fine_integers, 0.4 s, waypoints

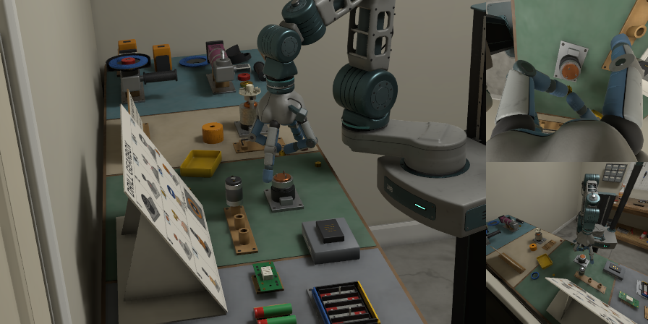R 402 -103 101, 0 -1 -100, 65 -76 1, 5, tips 0 -11 128, 102 0 154, 0 12 128, -112 0 148. Base. Camera 1201 1320 838, -40 -82 -41, -88 46 -6
40197,-10276,10145,29362,10927,-1,469,0,-1144,12751,10189,0,15393,0,1225,12771,-11207,0,14813,0,0,0

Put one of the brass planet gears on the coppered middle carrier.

40197,-10276,9745,29429,11115,1,0,0,-929,12547,10178,0,15401,0,821,12455,-11205,0,14829,1,0,0
